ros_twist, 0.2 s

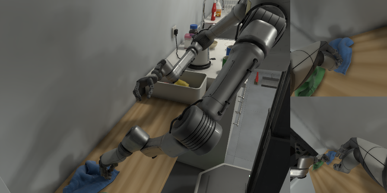R 541 153 211, -31 86 -40, 94 34 0, 26, tips 15 30 134, 25 72 136, 7 72 135, -11 73 131. L 571 495 22, 9 6 -99, -84 -54 -11, 0, tips 20 -56 130, 27 -62 136, 6 -52 132, -11 -54 131. Camera 139 1014 818, 35 -77 -54, -92 -38 -6

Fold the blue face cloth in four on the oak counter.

right_twist: {linear: {x: 0.000, y: 0.000, z: 0.000}, angular: {x: 0.00, y: 0.00, z: 0.00}}
right_gripper: {position: 0.026}
right_thumb: {thumb_x: 0.000, thumb_y: 0.000, thumb_z: 0.000}
right_index: {index_x: 0.000, index_y: 0.000, index_z: 0.000}
right_middle: {middle_x: 0.000, middle_y: 0.000, middle_z: 0.000}
right_ring: {ring_x: 0.000, ring_y: 0.000, ring_z: 0.000}
left_twist: {linear: {x: -0.004, y: 0.002, z: 0.030}, angular: {x: -0.05, y: 0.09, z: 0.04}}
left_gripper: {position: 0.000}
left_thumb: {thumb_x: -0.010, thumb_y: 0.130, thumb_z: 0.056}
left_index: {index_x: 0.013, index_y: -0.072, index_z: 0.038}
left_middle: {middle_x: 0.001, middle_y: -0.041, middle_z: 0.015}
left_ring: {ring_x: 0.000, ring_y: -0.020, ring_z: 0.000}
